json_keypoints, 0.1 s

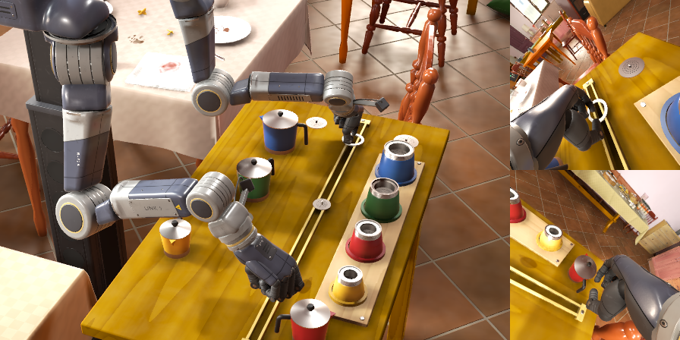R 483 -299 113, 0 0 -100, 100 0 0, 5, tips 18 32 106, 18 62 108, 7 43 74, -10 40 66, -21 39 60. L 450 379 28, 0 0 -100, 0 -100 0, 6, tips 17 -32 107, 18 -63 108, 6 -43 74, -10 -40 66, -21 -39 60. Base. Camera 825 -1300 1159, -29 76 -59, 93 36 0
{"right": {"points": [482.8, -298.9, 232.9, 470.2, -299.4, 112.9, 495.5, -299.3, 112.9], "thumb": [17.6, 32.2, 106.3], "index": [18.2, 61.5, 107.5], "middle": [6.5, 43.4, 74.0], "ring": [-9.8, 40.3, 65.7], "little": [-21.4, 39.0, 59.6]}, "left": {"points": [450.1, 378.8, 147.6, 450.0, 365.4, 27.6, 450.0, 391.7, 27.5], "thumb": [17.2, -31.8, 106.8], "index": [17.8, -63.0, 108.3], "middle": [6.2, -43.2, 74.1], "ring": [-10.2, -39.9, 66.2], "little": [-21.2, -38.8, 59.7]}, "base": [0.0, 0.0, 0.000]}

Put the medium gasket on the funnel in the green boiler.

{"right": {"points": [482.9, -298.8, 233.0, 470.2, -299.2, 113.0, 495.5, -299.2, 113.0], "thumb": [17.7, 32.3, 106.3], "index": [18.1, 61.4, 107.4], "middle": [6.5, 43.6, 73.5], "ring": [-9.8, 40.2, 65.5], "little": [-21.0, 39.0, 58.9]}, "left": {"points": [449.6, 377.0, 134.5, 450.0, 364.1, 14.5, 450.1, 389.9, 14.5], "thumb": [17.6, -31.5, 106.8], "middle": [6.1, -43.2, 74.2], "ring": [-10.3, -40.1, 65.4], "little": [-20.8, -38.7, 59.8]}, "base": [0.0, -0.1, 0.000]}
